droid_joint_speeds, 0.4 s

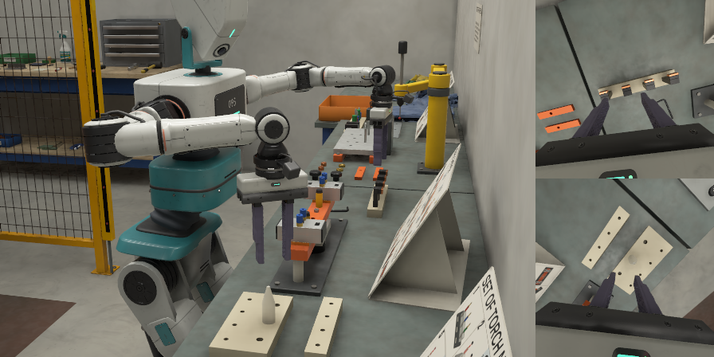R joints 120 79 -114 106 -83 94 82, 400 -425 151, 0 1 -100, -82 -57 0, 43. L joints 97 68 -92 90 -88 94 20, 470 428 138, 0 0 -100, -3 -100 0, 75. Torso joints 351. Base. Camera 774 -1535 649, -31 91 -28, 95 32 -1

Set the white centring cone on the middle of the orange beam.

[-0.37, 0.10, -0.13, -0.17, -0.21, -0.44, -0.26, 0.67, 0.00, 0.00, 0.00, 0.00, 0.00, 0.00, 0.00, 0.42, -0.001, 0.000, 0.000, 0.000]
